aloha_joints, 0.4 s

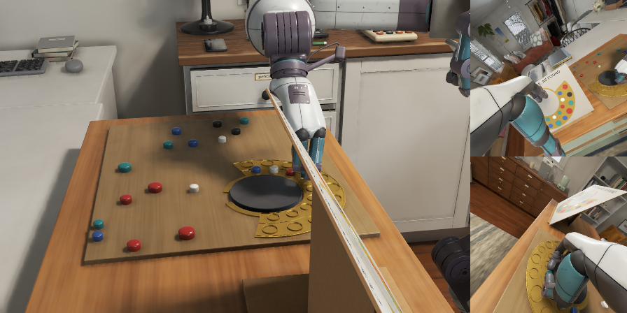R joints 126 27 -85 109 93 -58 -3, 630 151 26, 0 1 -100, 9 100 1, 2, tips 24 41 133, 27 71 136, 9 55 79. L joints 42 87 45 115 94 -103 24, 508 527 321, 0 0 -100, -100 0 0, 119, tips 21 14 152, 30 -130 154, 6 -130 154. Torso joints 267. Base. Camera 858 1009 479, -11 -90 -43, -99 13 -2
[0.728, 1.522, 0.789, 2.014, 1.632, -1.794, 0.419, 1.00, 0.021, 0.014, 0.152, 0.030, -0.130, 0.154, 0.006, -0.130, 0.154, 2.199, 0.475, -1.481, 1.906, 1.621, -1.004, -0.056, 0.01, 0.024, 0.041, 0.133, 0.027, 0.071, 0.136, 0.009, 0.055, 0.079, 0.267, 0.000, 0.000, 0.000]

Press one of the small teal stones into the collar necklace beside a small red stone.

[0.728, 1.522, 0.789, 2.014, 1.632, -1.794, 0.419, 1.00, 0.021, 0.014, 0.152, 0.030, -0.130, 0.154, 0.006, -0.130, 0.154, 2.194, 0.472, -1.482, 1.900, 1.618, -1.002, -0.061, 0.00, 0.025, 0.052, 0.128, 0.029, 0.059, 0.129, 0.009, 0.055, 0.080, 0.267, 0.000, 0.000, 0.000]
